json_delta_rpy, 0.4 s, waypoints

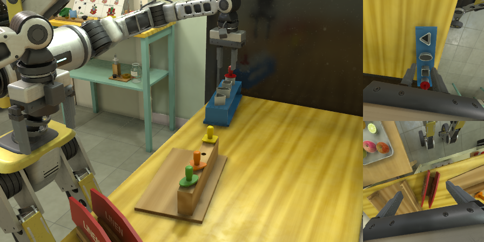R 321 -234 1110, 0 0 -100, 0 100 0, 110. L 378 509 1043, 1 2 -100, -100 0 -1, 38. Base. Camera 903 -721 1497, -44 78 -45, 87 50 0

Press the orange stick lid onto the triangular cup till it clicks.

{"right": {"position": {"x": 0.1, "y": 0.0, "z": 0.3}}, "left": {"position": {"x": 41.0, "y": -140.7, "z": -7.4}, "rotation": {"roll": -0.7, "pitch": 0.2, "yaw": 0.5}}, "base": {"forward": -0.1, "left": 0.0, "turn_left": 0.0}}
